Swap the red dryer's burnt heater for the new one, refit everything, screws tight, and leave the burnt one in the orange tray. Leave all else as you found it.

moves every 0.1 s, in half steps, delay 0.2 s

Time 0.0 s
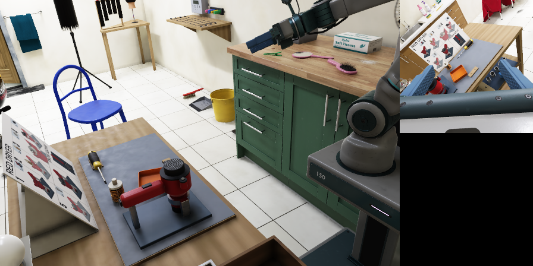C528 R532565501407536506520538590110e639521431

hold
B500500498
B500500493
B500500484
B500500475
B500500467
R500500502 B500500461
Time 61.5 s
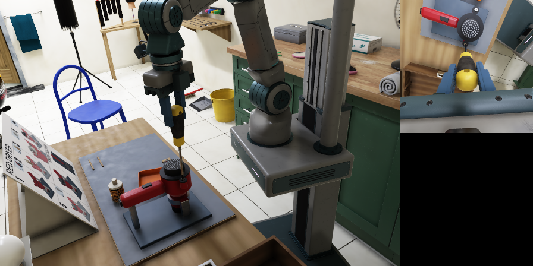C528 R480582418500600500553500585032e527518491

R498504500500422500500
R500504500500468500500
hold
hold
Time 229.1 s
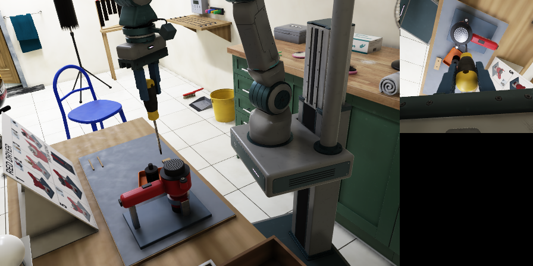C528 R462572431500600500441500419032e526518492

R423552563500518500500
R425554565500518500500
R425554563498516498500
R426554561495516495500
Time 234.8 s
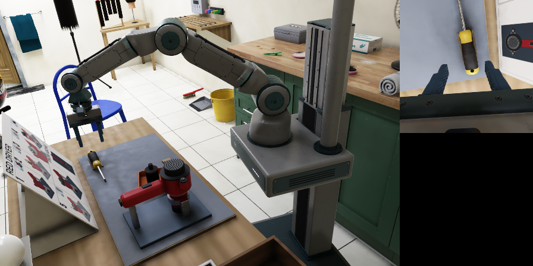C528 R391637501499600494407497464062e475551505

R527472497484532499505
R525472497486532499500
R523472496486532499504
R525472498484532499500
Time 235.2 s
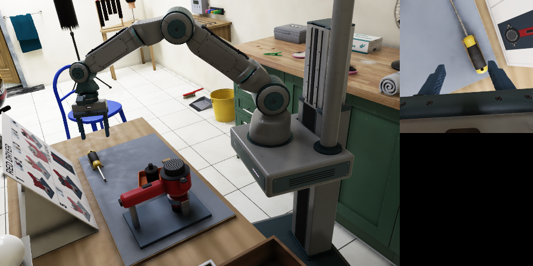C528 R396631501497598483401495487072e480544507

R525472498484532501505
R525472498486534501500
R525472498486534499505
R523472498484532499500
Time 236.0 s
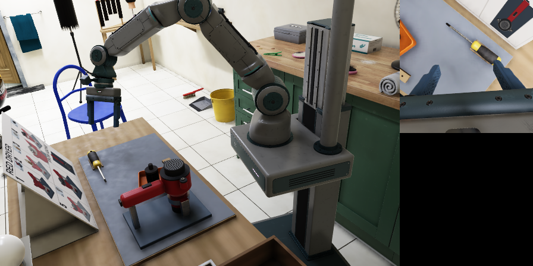C528 R407619500484592465407498538090e497530511

R504496501
hold
hold
hold
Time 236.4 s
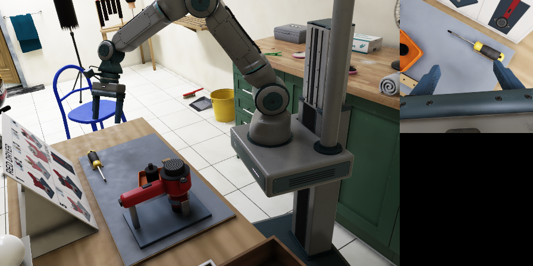C528 R409617500480590462412500547090e500528511

hold
hold
hold
hold
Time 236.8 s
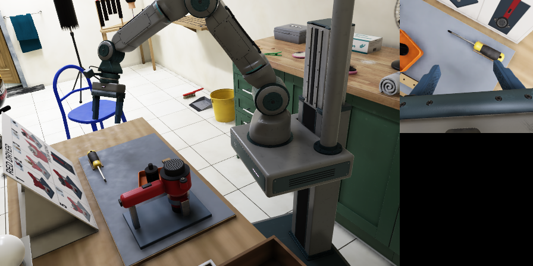C528 R409617500480591462411500546090e500528511

hold
hold
hold
hold
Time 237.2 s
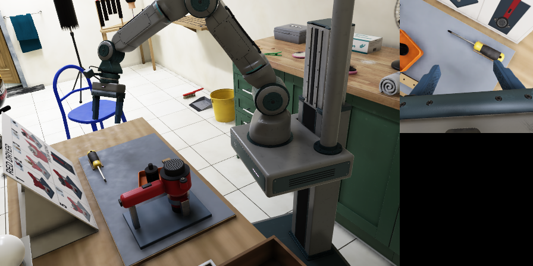C528 R409617500480591462411500546090e500528511

done
